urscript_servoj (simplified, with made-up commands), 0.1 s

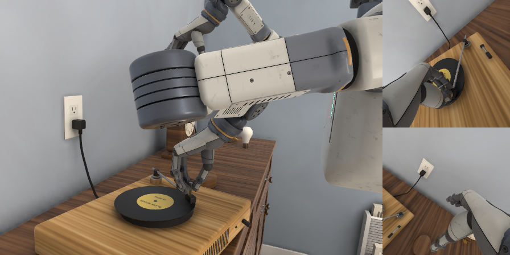R joints 96 54 -61 109 -106 98 -131, 464 -196 372, 0 0 -100, 100 0 0, 96, tips 15 -12 123, 21 106 124, 4 106 125, -13 107 122, -28 104 102. L joints 76 27 -100 131 34 -97 105, 353 23 120, 0 1 -100, -100 0 0, 1, tips 16 -39 123, 21 -56 125, 4 -53 124, -12 -51 122, -28 -53 109. Torso joints 547. Camera 159 615 367, 32 -93 -19, -94 -33 6
right: servoj([1.6711, 0.9409, -1.0608, 1.8946, -1.8501, 1.7156, -2.2884])
right: rq_move(0)
right: set_thumb([0.015, -0.012, 0.123])
right: set_index([0.021, 0.106, 0.124])
right: set_middle([0.004, 0.106, 0.125])
right: set_ring([-0.013, 0.107, 0.122])
right: set_little([-0.028, 0.104, 0.102])
left: servoj([1.3275, 0.4679, -1.7468, 2.2884, 0.5960, -1.6967, 1.8304])
left: rq_move(253)
left: set_thumb([0.016, -0.039, 0.123])
left: set_index([0.021, -0.056, 0.125])
left: set_middle([0.004, -0.053, 0.124])
left: set_ring([-0.012, -0.051, 0.122])
left: set_little([-0.028, -0.053, 0.109])
set_torso([0.547])

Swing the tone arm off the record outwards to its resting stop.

left: servoj([1.3180, 0.4321, -1.7439, 2.2859, 0.5961, -1.7255, 1.8493])
left: rq_move(255)
left: set_index([0.021, -0.053, 0.124])
left: set_middle([0.004, -0.054, 0.124])
